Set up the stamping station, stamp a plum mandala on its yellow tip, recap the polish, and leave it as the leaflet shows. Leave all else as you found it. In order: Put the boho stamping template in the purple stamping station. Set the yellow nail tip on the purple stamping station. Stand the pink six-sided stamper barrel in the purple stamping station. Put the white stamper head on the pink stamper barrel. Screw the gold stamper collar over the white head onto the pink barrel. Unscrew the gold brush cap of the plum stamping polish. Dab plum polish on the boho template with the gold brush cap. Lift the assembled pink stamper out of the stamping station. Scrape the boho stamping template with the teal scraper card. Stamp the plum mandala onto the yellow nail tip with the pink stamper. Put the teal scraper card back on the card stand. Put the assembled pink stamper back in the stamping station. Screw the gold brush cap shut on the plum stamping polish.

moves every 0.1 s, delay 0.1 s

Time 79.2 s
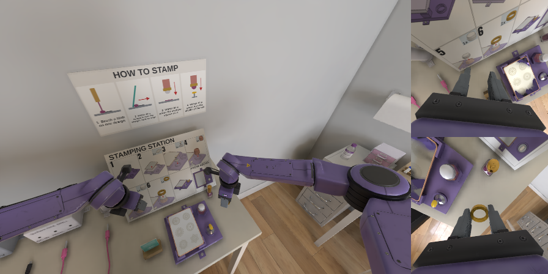C539 R520653332500600500526500596039e593575296 L437639319506595531598500480041e369576249

R484494497500462500500
R484495497500462500500
R484496497500462500500
R484496498500462500500
R483498497499462500500
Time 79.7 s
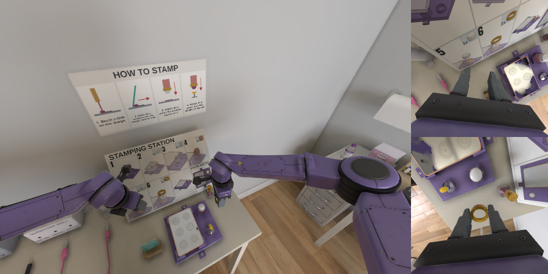C539 R513650331500600500468500595039e587572299 L437639319506595531598500480041e369576249

R483498497500461500500
R484499497500462500500
R484499497500462500500
R483500497500462500500e486501504
R482502497500463501500
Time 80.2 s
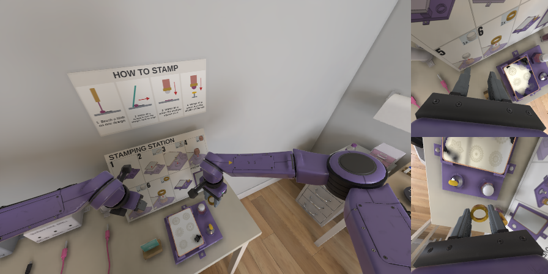C539 R506650330500600500421500562039e580569300 L437639319506595531598500480041e369576249

R478505496500468501500
R477509496500475500500
R481511497500485500500
R489513498500493500500
R496510499
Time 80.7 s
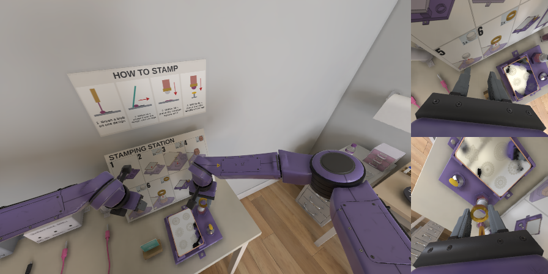C539 R497653328500600500402500521039e572571302 L437639319506595531598500480041e369576250

R499507499
hold
R500501500
hold
hold
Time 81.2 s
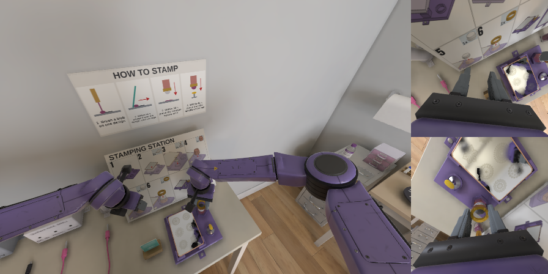C539 R496656328500600500402500519039e571573303 L437639319506595531598500480041e369576250

hold
R500504499
R499507498
R499510498
R499510499
R500510500
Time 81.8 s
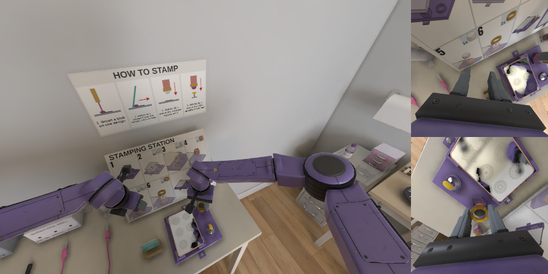C539 R495658327500600500402500520039e570574303 L437639319506595531598500480041e369576250

R500509500
R500506500
hold
hold
hold
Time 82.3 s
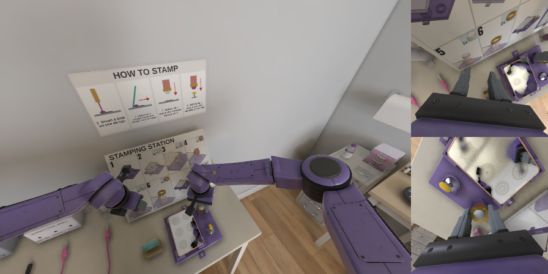C539 R495661327500600500402500520039e570576303 L437639319506595531598500480041e369576250

R500502500500524500500
R499502500500549500500
R499502501500568500500
R500502501500573500500
R500502501500574500500
